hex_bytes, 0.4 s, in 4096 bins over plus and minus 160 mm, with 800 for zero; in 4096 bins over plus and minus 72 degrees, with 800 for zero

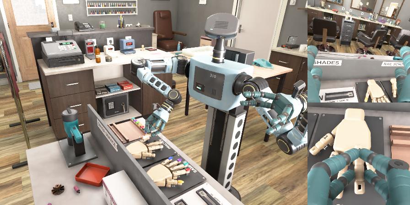R -13 620 977, -58 69 -43, -59 0 81, 0, tips 19 -6 130, 19 7 130, -19 15 131, -19 -13 131. L 321 310 606, -96 7 -26, -27 -24 93, 112, tips 19 66 131, 19 -66 131, -19 -66 131, -19 66 131. Base. Camera 704, 1 42 91, 100 -1 0

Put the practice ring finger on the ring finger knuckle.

7A87E7838800800800FFF800800800800800800800800800800800800800800800800800800000800800800800800800800800800800800800800800800
